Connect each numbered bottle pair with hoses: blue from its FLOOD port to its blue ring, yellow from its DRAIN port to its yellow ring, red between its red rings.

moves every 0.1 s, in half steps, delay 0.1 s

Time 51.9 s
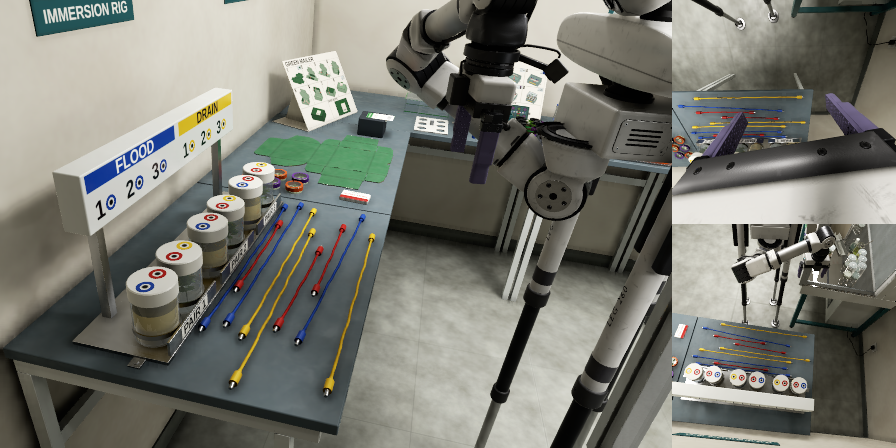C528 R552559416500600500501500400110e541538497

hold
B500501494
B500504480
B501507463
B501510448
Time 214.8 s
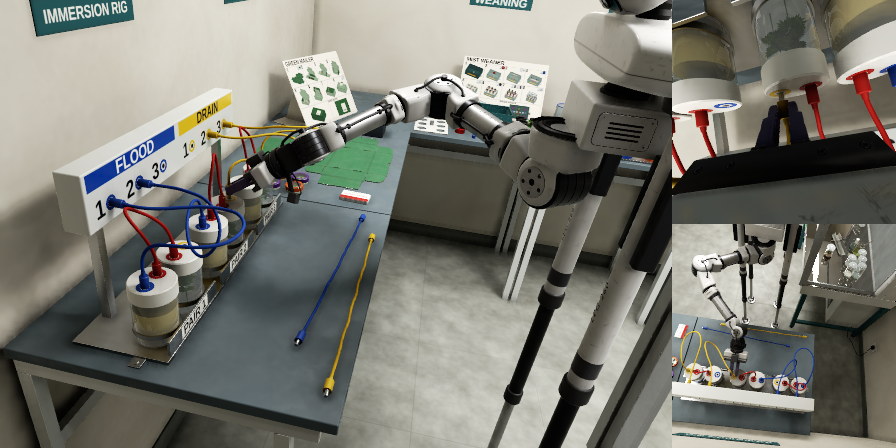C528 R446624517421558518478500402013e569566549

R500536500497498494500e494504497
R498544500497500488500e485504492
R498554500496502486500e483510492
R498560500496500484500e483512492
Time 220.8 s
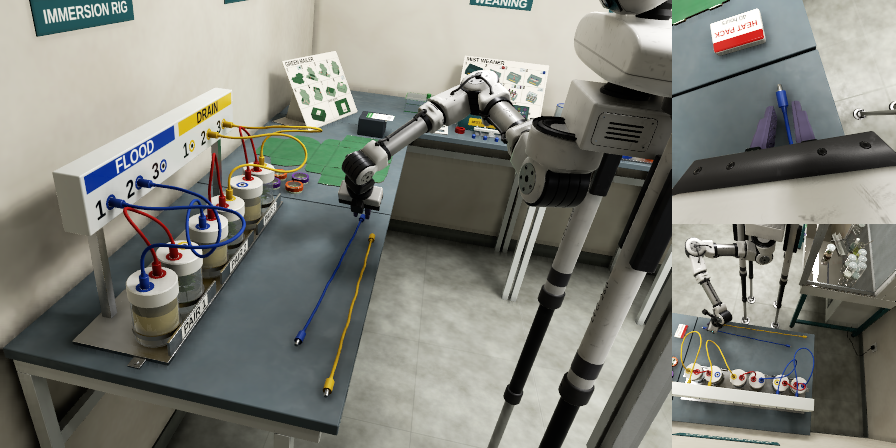C528 R531656560515582555596500473022e595564558

R504516514
R503512508
hold
R500502502
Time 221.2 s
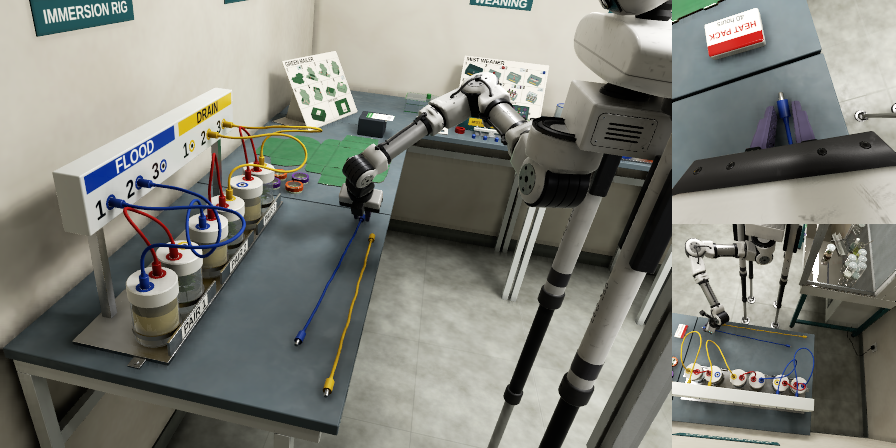C528 R532660563515582555596500473022e595565558

hold
hold
R500500500502500500477
hold
hold
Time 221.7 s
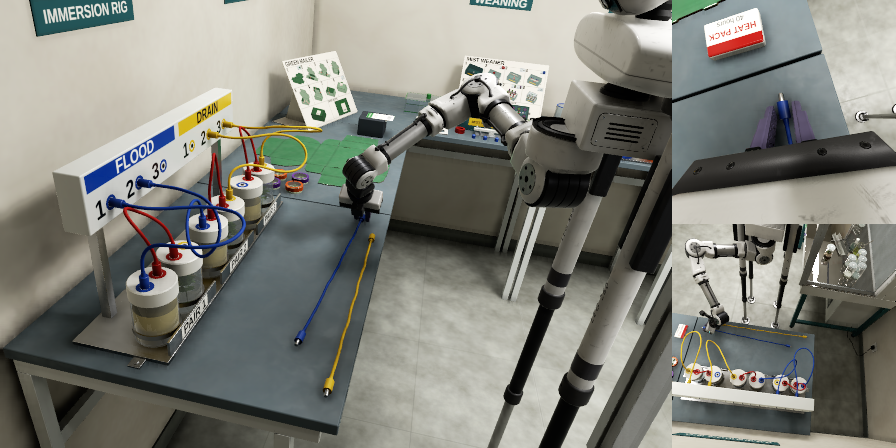C528 R532660563515582555596500473022e595566558

hold
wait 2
R500498500
R500488498498498500500
R497476492
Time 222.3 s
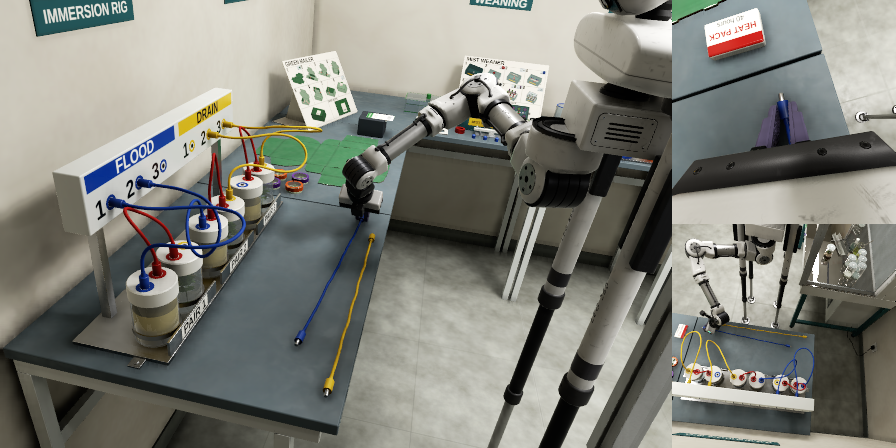C528 R532660563515582555596500473013e595566558

R489458477496492500500
R481442458492486501500
R468426435486480504500
R460418414482474504500e510482497
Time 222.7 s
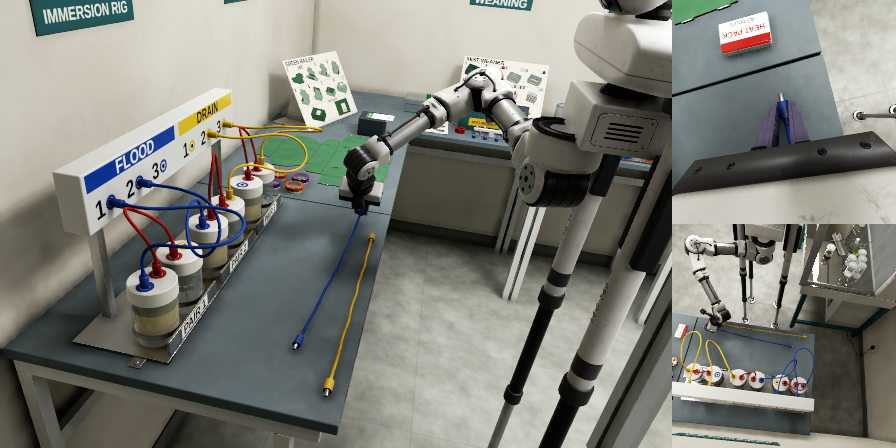C528 R530652559512584553598500478013e597561557

R454414401483468506500e508490499
R452414397481466506500e497484494
R449414393481464506500
R449414391483464508500e478508499
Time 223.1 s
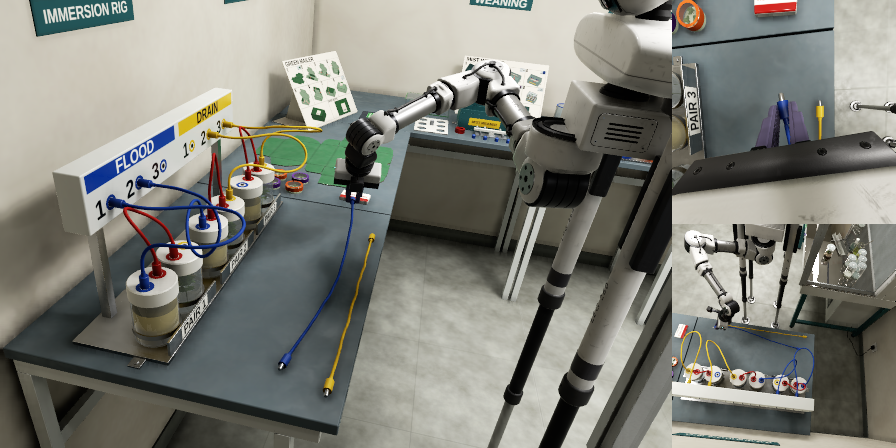C528 R521634539498590543600503500013e597556556

R451414393485464510500e472518501
R452414395485464510500e463502492
R449412393485462512500e460484485
R449412391487462514500e456482481
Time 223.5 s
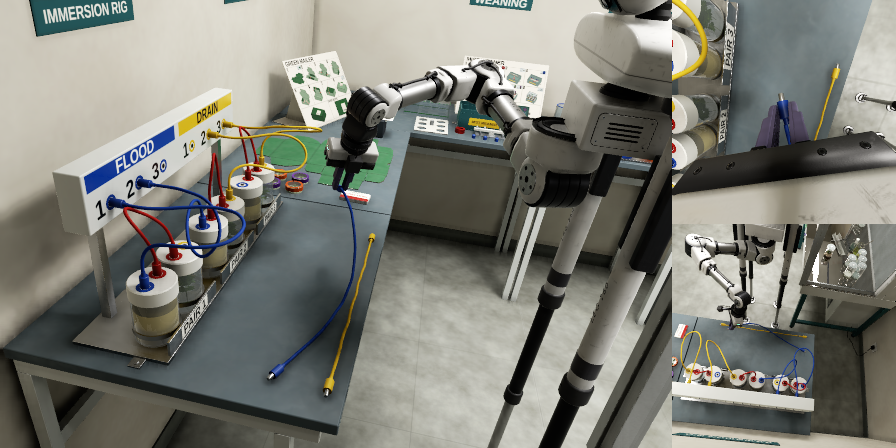C528 R510616516482594530596510525013e591556555

R449412393489464513500e451484479
R448414397489464513500e447486476
R436424413490464515500e447494476
R419436431490464517500e447504478
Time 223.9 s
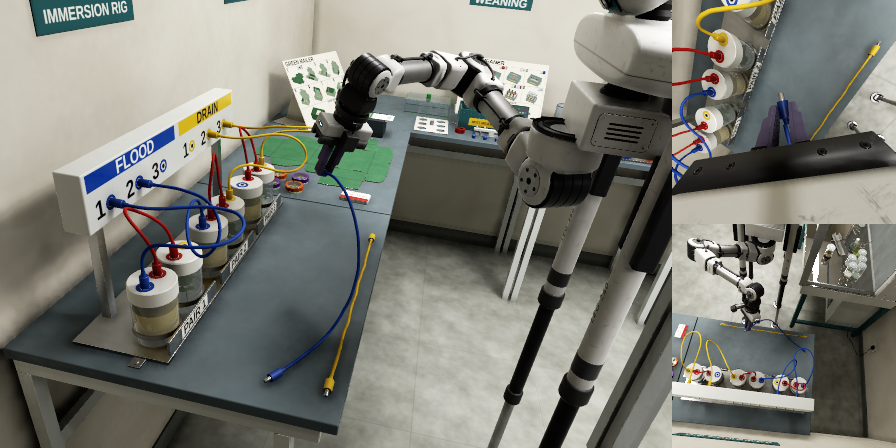C528 R499598494467593515584522549013e581552550

R398454457492464519500e448520482
R381470482494464521500e448532484
R365484502494464521500e448542484
R358492510495466523500e445546480
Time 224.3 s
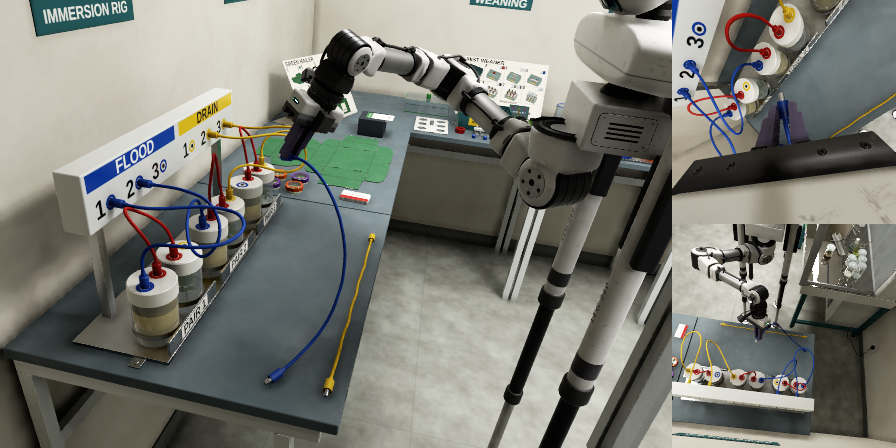C528 R479587484454589499565534568013e569555546

R356500513497468525500e443550476
R360512510499468524500e440554471
R372530505499470524500e448558472
R385546501499474524500e450560470
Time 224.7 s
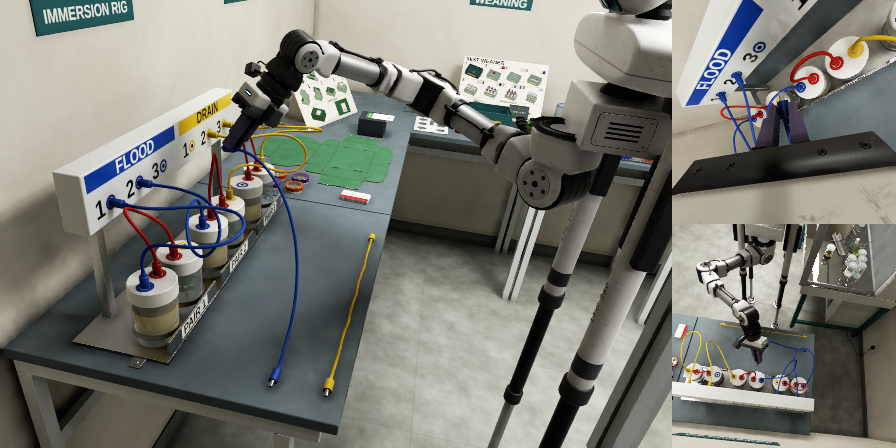C528 R449586485443580484540545580013e557565540

R407552501500480520500
R430552500500486514500
R456540501501492508500
R476526503500498504500
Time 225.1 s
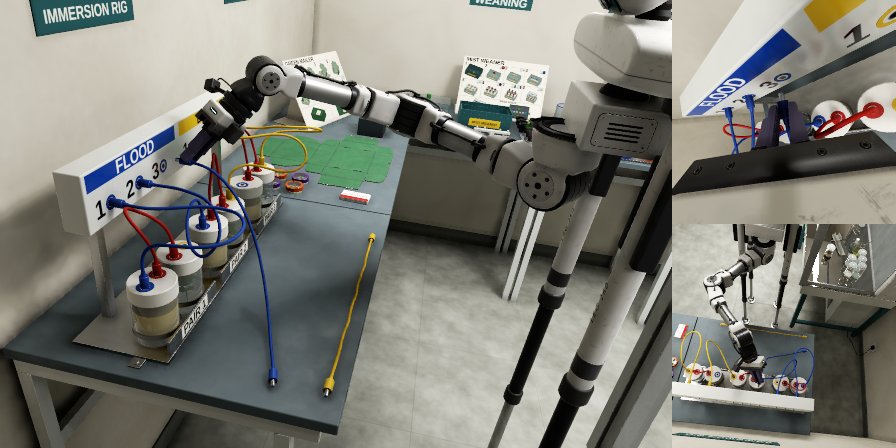C528 R429595485436572473521550584013e548577534

R490512503
hold
hold
hold
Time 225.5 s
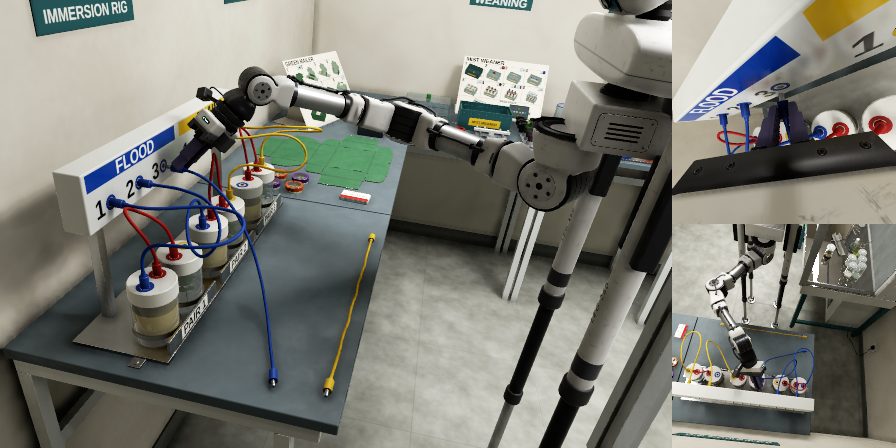C528 R426599485435571472519550584013e546579533

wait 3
R500498502500496500500
R496498504500494500500
R492500503
R488500501
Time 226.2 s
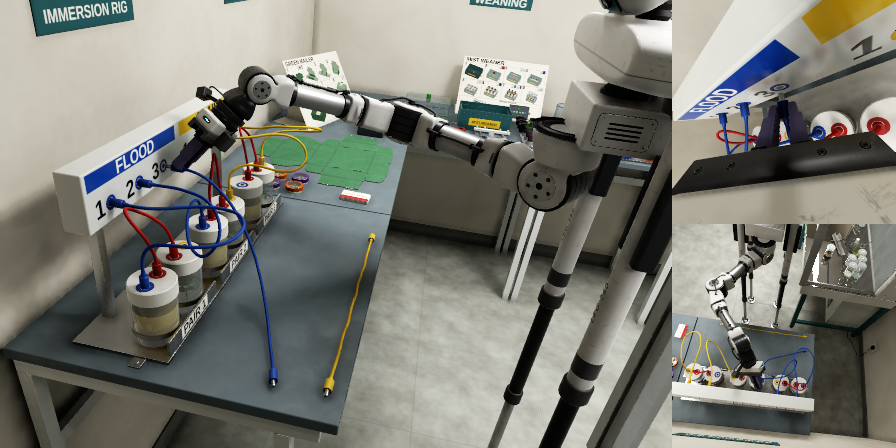C528 R426599485436571471517550585013e546580533

R484500504
R482500504
R480500504500502504500
R477500509501504506500
